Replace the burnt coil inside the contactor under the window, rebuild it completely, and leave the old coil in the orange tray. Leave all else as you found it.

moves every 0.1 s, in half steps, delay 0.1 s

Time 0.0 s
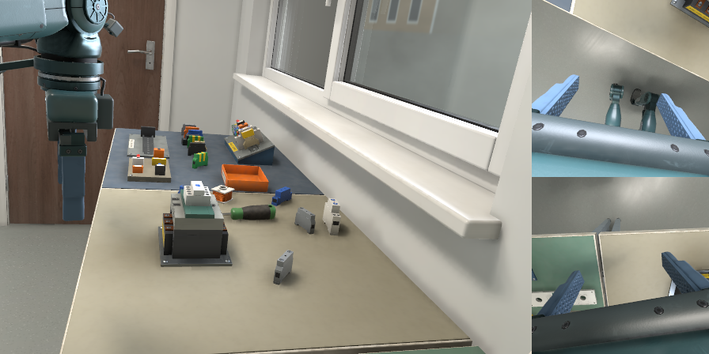C517 R447554383500600500458500591110e418511314 L411542474501600501542500409110e337500483

hold
B502501499
B508505496
B516511492
B524516488
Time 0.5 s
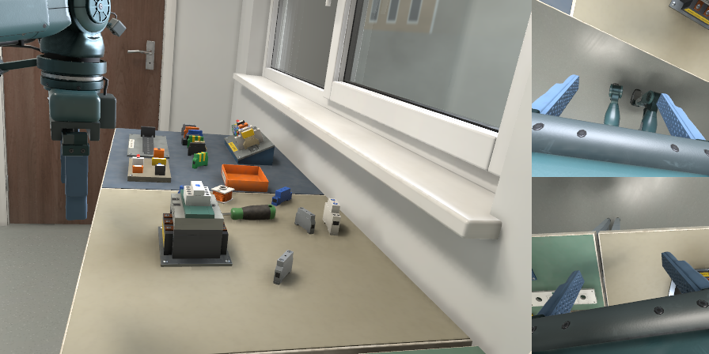C517 R449553384500600500459500591110e418511315 L413541475501600501541501409110e339500484

B531521484
B538525481
B543528478
B548530476
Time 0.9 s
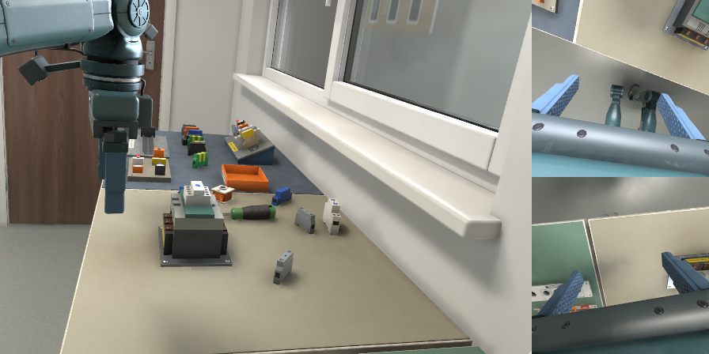C517 R458554392500600500463500593110e424511324 L428541485501600501536501407110e352500497

B551532475
B553534474
B553534473
B553534473
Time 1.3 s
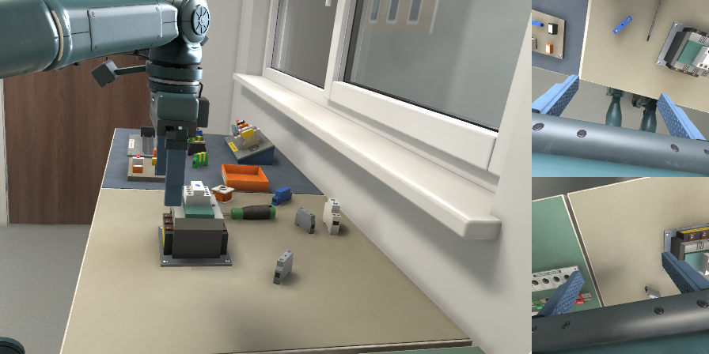C517 R475554403500600500471500596110e434511337 L451542498501600501529501404110e376500515

B551533474
B549531476
B544529478
B539526480
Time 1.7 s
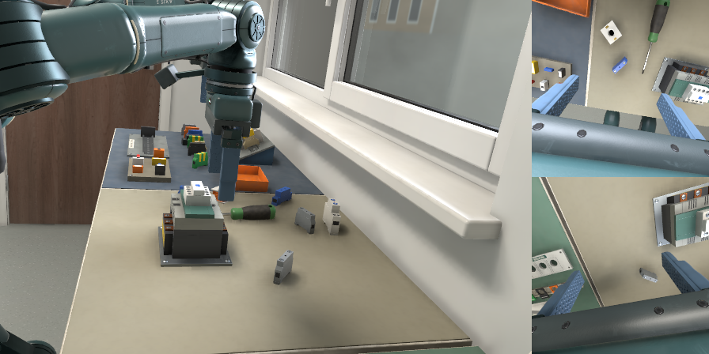C517 R491554413500600500478500598110e446511350 L476542509501600501521500402110e403500532

B534522483
B527517486
B520512490
B512508494
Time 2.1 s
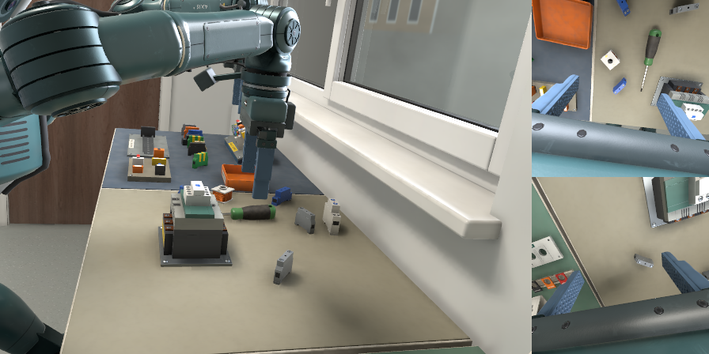C517 R502554418500600500483500599110e455511359 L491542515501600501516500401110e421500543

hold
hold
hold
hold
